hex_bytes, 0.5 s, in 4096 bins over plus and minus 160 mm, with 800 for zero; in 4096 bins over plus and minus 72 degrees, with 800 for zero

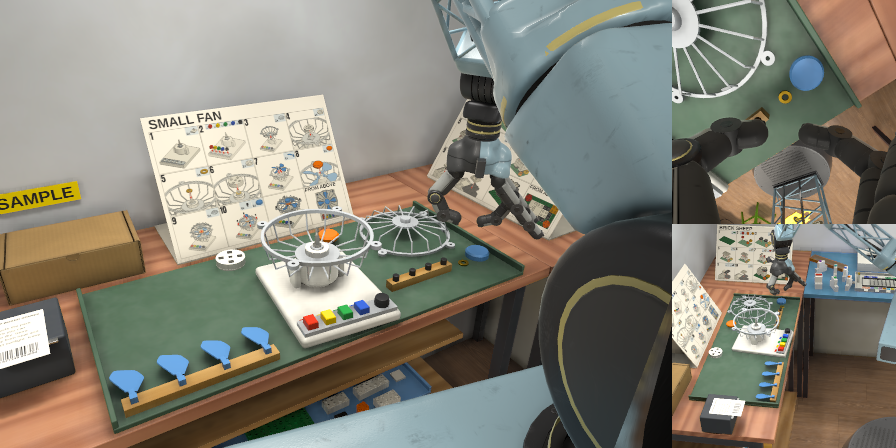R 264 464 898, -1 100 0, 98 1 -19, 28, tips 0 -27 158, 30 121 160, 0 24 160, -30 122 160. Camera 566, 1 46 89, 100 -1 0

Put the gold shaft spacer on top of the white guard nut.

808818A8E7FC7FC7BFD158008008008007F280D800800800800800800
